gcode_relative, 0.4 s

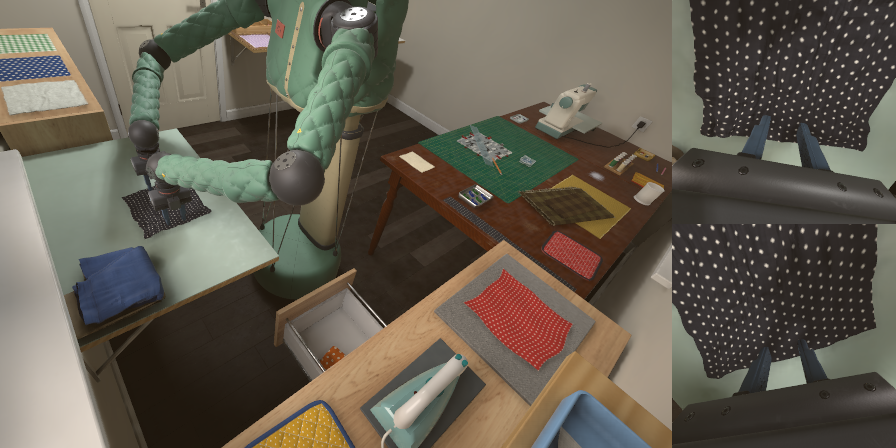R 644 -54 816, 0 0 -100, 100 -3 0, 38. L 649 143 816, 0 0 -100, -100 3 0, 38. Base. Camera 837 1038 1663, -53 -50 -69, -78 61 16

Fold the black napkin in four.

T1 G91 G1 X-0.5 Y-0.1 Z-5.8
T2 G91 G1 X-0.6 Y-0.1 Z-6.0
